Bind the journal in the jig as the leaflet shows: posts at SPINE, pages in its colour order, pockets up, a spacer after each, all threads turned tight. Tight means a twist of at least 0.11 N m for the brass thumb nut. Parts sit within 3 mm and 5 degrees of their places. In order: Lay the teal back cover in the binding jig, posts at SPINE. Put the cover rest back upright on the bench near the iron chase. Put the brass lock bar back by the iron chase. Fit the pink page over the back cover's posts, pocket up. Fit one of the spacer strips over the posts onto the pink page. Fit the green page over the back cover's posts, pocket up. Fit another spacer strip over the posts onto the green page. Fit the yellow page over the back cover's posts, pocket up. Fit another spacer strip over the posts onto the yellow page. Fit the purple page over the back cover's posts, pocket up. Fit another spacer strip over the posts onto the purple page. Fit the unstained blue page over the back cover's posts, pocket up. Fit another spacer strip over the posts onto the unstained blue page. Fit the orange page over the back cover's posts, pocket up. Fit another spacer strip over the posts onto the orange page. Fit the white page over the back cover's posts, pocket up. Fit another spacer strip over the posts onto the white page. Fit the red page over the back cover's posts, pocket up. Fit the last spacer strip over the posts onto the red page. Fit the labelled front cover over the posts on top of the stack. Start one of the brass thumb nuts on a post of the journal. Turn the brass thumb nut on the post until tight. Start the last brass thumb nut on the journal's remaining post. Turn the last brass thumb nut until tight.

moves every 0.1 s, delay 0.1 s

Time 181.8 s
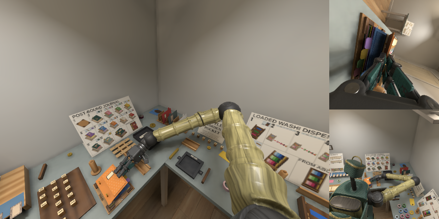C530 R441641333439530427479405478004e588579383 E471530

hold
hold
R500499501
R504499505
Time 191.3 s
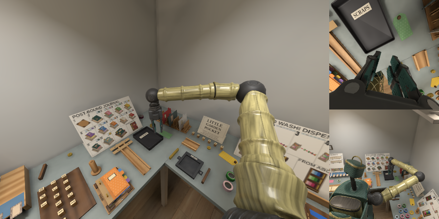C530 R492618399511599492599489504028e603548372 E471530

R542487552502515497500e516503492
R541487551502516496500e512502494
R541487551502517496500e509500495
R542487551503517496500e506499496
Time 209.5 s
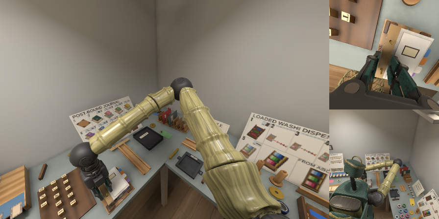C530 R430642314506600495566500575028e520544382 E471530

R506466513500505500500e523484499
R511464527500509501500e537484500
R518470544500511502500e552490502
R524478556500512502500e559497502
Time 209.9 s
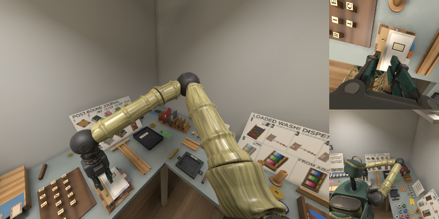C530 R433628323504600494573501569028e536538383 E471530

R526484560500512501500e559502502
R526487561500512501500e554505499
R525490561500512501500e550506497
R526491562500512500500e545507496
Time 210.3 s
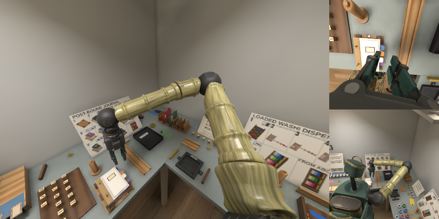C530 R444621349501600493584503555028e561540383 E471530

R527491563501512499500e540508496
R526492562501512499500
R526492562500512499500
R526492562500513498500e524504495
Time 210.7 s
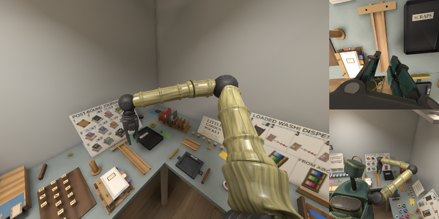C530 R456617375500600493592503539028e577543380 E471530

R526492563501514497500e518504496
R526493563501514497500e513503497
R525492562501514497500e509502498
R526492562500514497500e505501499
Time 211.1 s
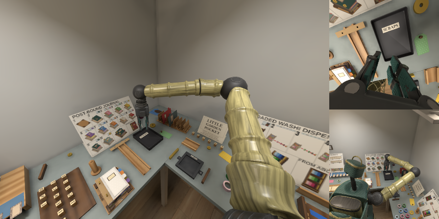C530 R467614403501600492598501519028e584545379 E471530

R526492562500514496500
R527492563501516495500e495499501
R526492562502516495500e490500503
R526493561502517494500e486500504
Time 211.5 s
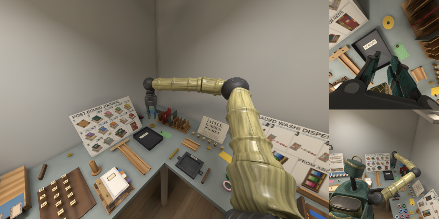C530 R479610429504599490600495496028e582545379 E471530

R527493561501518493500e481499505
R527495560502519493500e476499507
R527498560502521492500e471501507
R526505554503522492500e470505508
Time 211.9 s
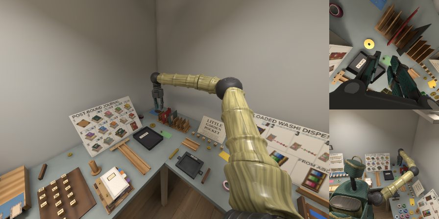C530 R491608456511599489594486469028e573545382 E471530

R523516542503521492500e474509508
R517521526503516494500e485511506
R508521510502509496500
R502515501
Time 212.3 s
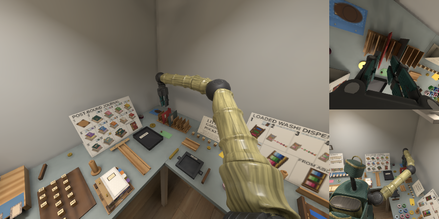C530 R500614471516598487581479445028e566550384 E471530

R499507499
R499501499501500500500
hold
hold
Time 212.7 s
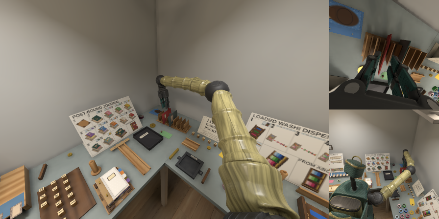C530 R501617471517598488580479444028e566550385 E471530

hold
hold
R499499499
hold
R499499499
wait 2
R501505499500500500488
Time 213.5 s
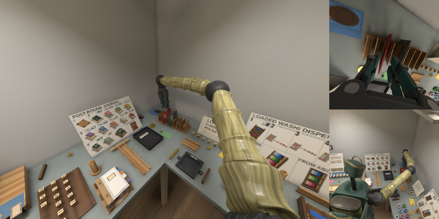C530 R500617471517598488580479444028e566550385 E471530

R503513498
R505523497
R505527496
R504524496
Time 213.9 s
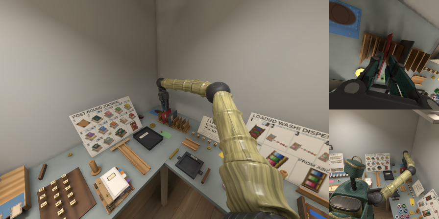C530 R502626470517598488580479444016e568553385 E471530

R503516497e505510502
R502508498e504507501
hold
hold
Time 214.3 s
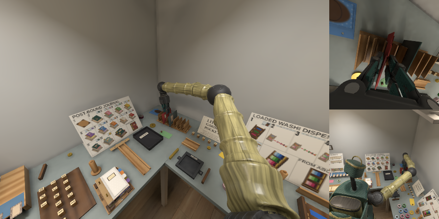C530 R503631470517598488580479444016e570555385 E471530

hold
hold
R499499500500500500483
hold
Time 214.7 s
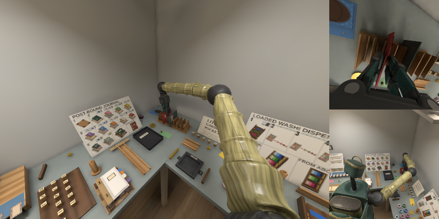C530 R503631470517598488580479444013e570555385 E471530

hold
hold
hold
hold
R499490500
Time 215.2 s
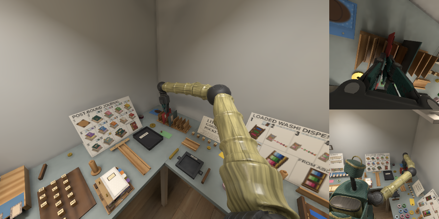C530 R503631470517598488580479444004e569555385 E471530

R497479502
R493462504
R490449505e485481498
R488439506e481480498
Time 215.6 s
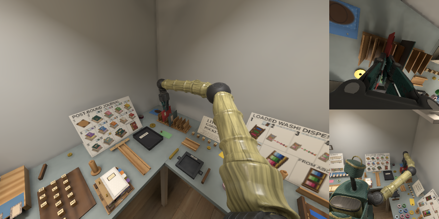C530 R501619471517598488580479444004e566549384 E471530

R488440504500501499500e478479498
R485453496498506499500e479483498
R481470484496512499500e484488499
R474487466494517499500e497493498
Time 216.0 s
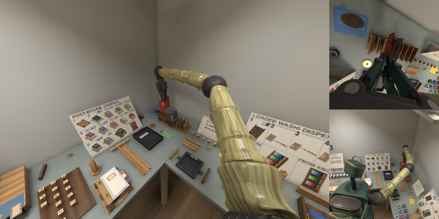C530 R495597471516598485576478439004e558542383 E471530

R469500451493520499500e509495497
R467508441493521500500e517498497
R468511438492520502500e521501497
R469514436491519503500e522504498
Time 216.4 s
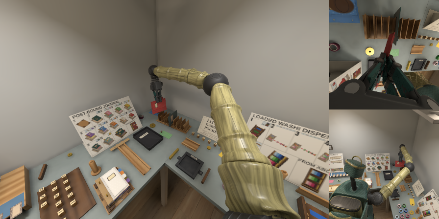C530 R482597450512596473556471422004e564540382 E471530

R471514435489519503500e521505498
R472513435488518503500e520506498
R472512434488518503500e519507498
R474511433487518503500e520508498
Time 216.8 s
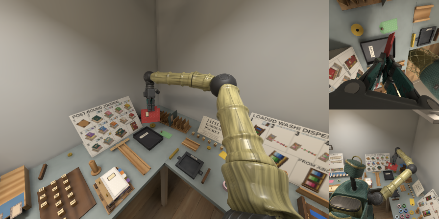C530 R470603422500591459535461415004e573542381 E471530

R475511433486518504500e520510498
R476510433485517504500e518512499
R476509433483517504500e518513499
R477508433482517503500e518514499
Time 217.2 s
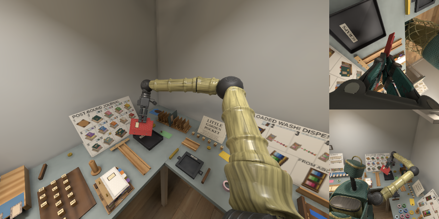C530 R459607394484581444515446417004e580546380 E471530

R478508431481518503500e517516499
R479507432480518503500e517518499
R480507432478518503500e518521499
R481509432477519502500e516526500
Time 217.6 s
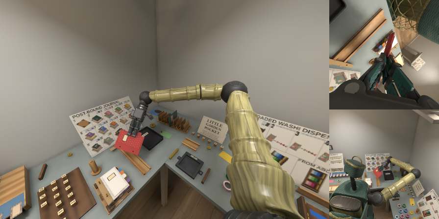C530 R450611365465563431497425433004e586552380 E471530

R483513433475520501500e517529500
R486520443475520501500e514536501
R490528457478519501500
R494528475485513500500
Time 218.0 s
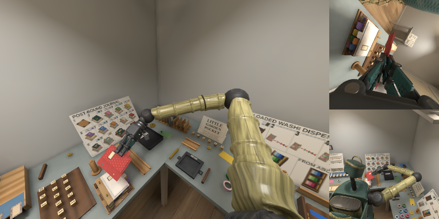C530 R443618339445538426482408465004e592566381 E471530

R499523491493506500500
R500513498
R500504499
hold
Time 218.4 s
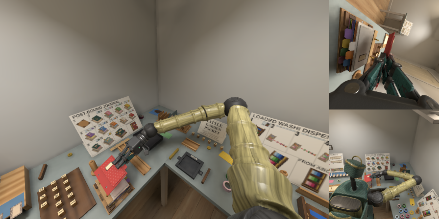C530 R442626335438531428480405477004e593571381 E471530

hold
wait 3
R500501500
hold
hold
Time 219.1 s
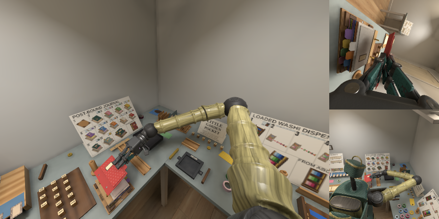C530 R443626335438531428480405476004e593571381 E471530

hold
R498506497
R496512495499500500500
R496517495
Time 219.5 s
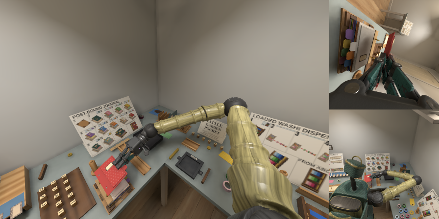C530 R442628334439531427480405476004e591573381 E471530

R497518497
R499516498
R500513499
R500512500
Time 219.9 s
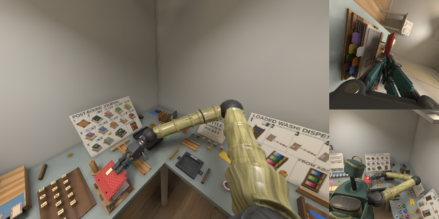C530 R441635333438530427480405477004e590577382 E471530

R500512500
R500509500
hold
hold
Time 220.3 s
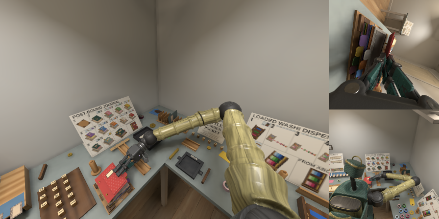C530 R441638333438529427480404478004e589579382 E471530

R500501500501500499500
hold
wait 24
R501500500501500499523
hold
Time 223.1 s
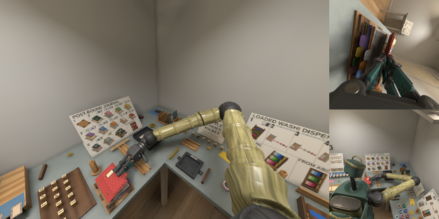C530 R441639333438529427480404478004e589579382 E471530

R500500500
hold
R500500500
R504500505
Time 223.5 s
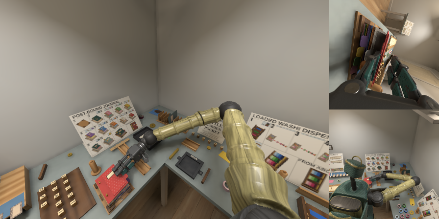C530 R441639333439530427479405478029e589578382 E471530

R510500511
R515499517501499500500
R517498522503496500500
R516489529508485501500e496487501
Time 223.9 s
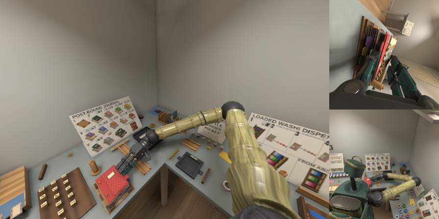C530 R446638338439531427480405476029e594576380 E471530

R514479536513473501500e475480508
R504472541518464503500
R493469543522460505500
R481471544525460507500
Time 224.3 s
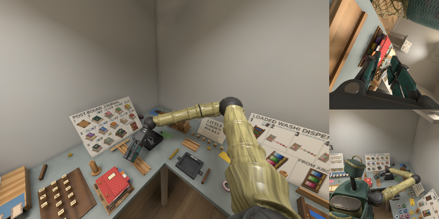C530 R450630355470546416499412452029e578566385 E471530

R473477544528463509500e431467508
R466486544532466510500e437471503
R461494544535470511500
R457505542538473511500
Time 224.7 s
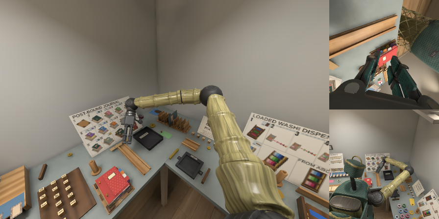C530 R439621374501577436541441431029e551552387 E471530

R455516540540477511500e458474494
R459529534539480509500e466484495
R468538526534483507500
R481534514523489505500
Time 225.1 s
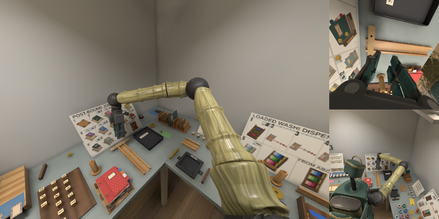C530 R422631390503599485570487430029e536545385 E471530

R492524504511495503500
R498513500
hold
R499500500501500500500
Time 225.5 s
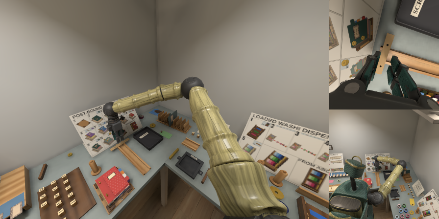C530 R419640393500600499575500434029e533546385 E471530

hold
R500500499
hold
hold
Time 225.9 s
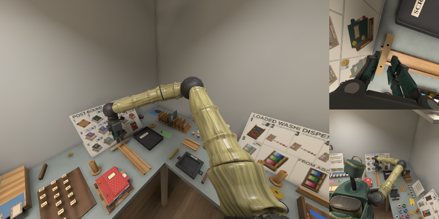C530 R419640392500600500575500434029e533545385 E471530

R500500500
hold
hold
R500507500
R500514500e499511503
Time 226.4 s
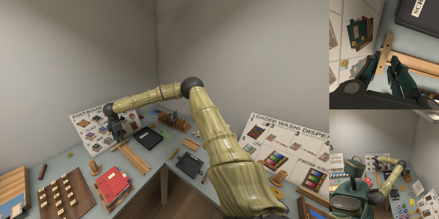C530 R419641393500600500575500434029e533546385 E471530

R500521500
R500523501
R500519500
R500513499
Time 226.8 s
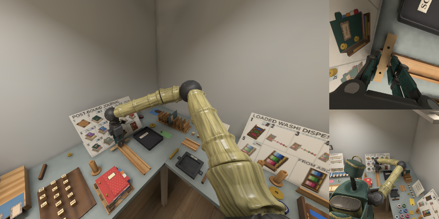C530 R419650393500600500575500434029e532550386 E471530

R500507499
hold
hold
R500503500500500500491
hold
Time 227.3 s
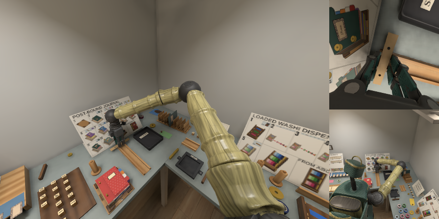C530 R419651393500600500575500434029e531551386 E471530

hold
hold
hold
R500503500500500501495
hold
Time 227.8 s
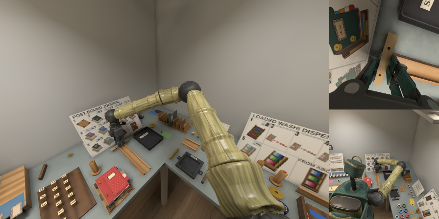C530 R419651393500600500575500434023e531551386 E471530

hold
R500494500
R500484498500498500500e505495499
R501471489499489499500e507491498
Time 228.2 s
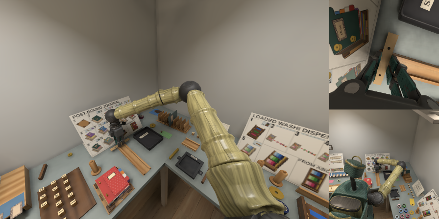C530 R419649393500600500576500434023e533550385 E471530

R503464477497479499500e507487497
R505467459495470498500e507486497
R507474443494463498500e506493499
R509480436495461499500e505495499
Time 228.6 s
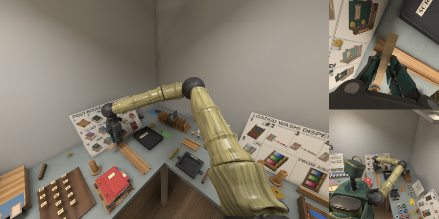C530 R421636380502600495593497465023e536545385 E471530

R511483433496462500500e503493498
R512484432497463502500e503493498
R512484433499464503500e501494498
R514487433501463503500e498493498
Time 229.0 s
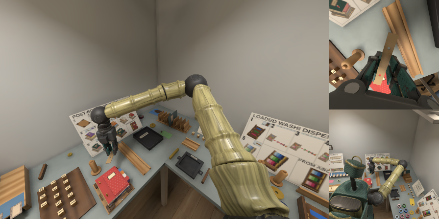C530 R425628352503600493598498520023e537541384 E471530

R514490434502463503500e492492497
R512499443503466503500e489496498
R509510457503471502500e486502499
R506517475502480501500e488507501
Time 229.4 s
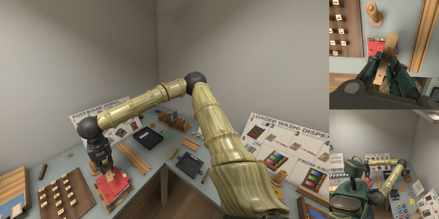C530 R430625329501600498579500562023e534539383 E471530

R502518490501490501500e493508502
R500512497e497507502
hold
hold
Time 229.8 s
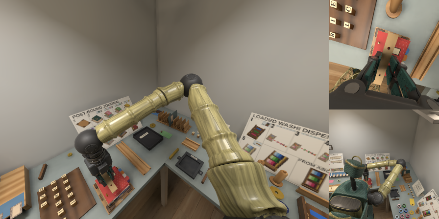C530 R432632322500600500565500576023e531542383 E471530

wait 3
R500499500
R499499500
hold
hold
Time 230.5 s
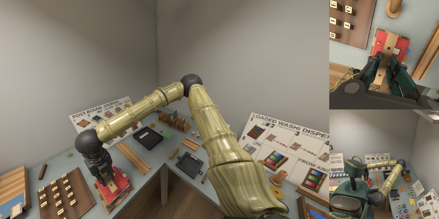C530 R432631322500600500565500576023e531542383 E471530

hold
R495502494
R490504489
R488510487
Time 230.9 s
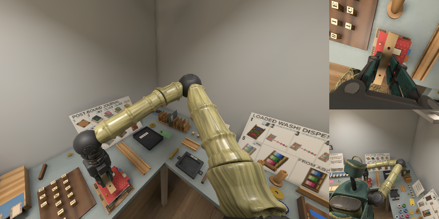C530 R430632320500600500565500576023e527541383 E471530

R490514489e481508499
R495515493e488510501
R498514498e495509502
R500513499e496508501
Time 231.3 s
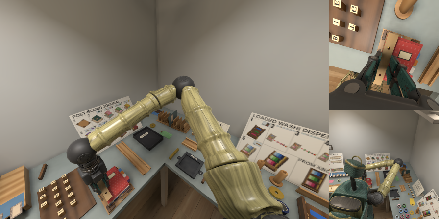C530 R427638317500600500565500576023e521545383 E471530

R500512500e498507502
R500508500
hold
hold
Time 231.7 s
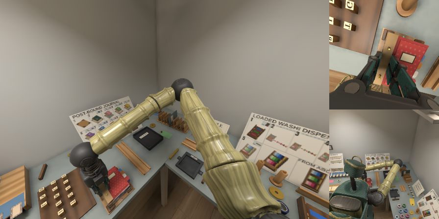C530 R427642317500600500565500576023e521547383 E471530

hold
R500500500500500500510
R500500500500500500505
R500500500
hold
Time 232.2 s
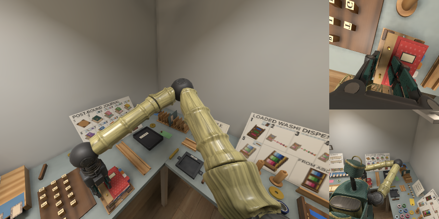C530 R427642317500600500565500576028e521547383 E471530

R500499500
R500492500
R501483501500501500500
R504472507500504500500e515485498
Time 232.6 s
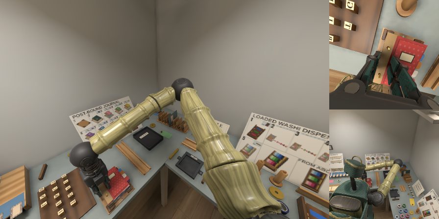C530 R427640317500600500565500576028e522544383 E471530

R510466516500508500500e528485500
R520469533499512500500e545489502
R528476547499515500500e558495503
R532483556499515500500e563500502
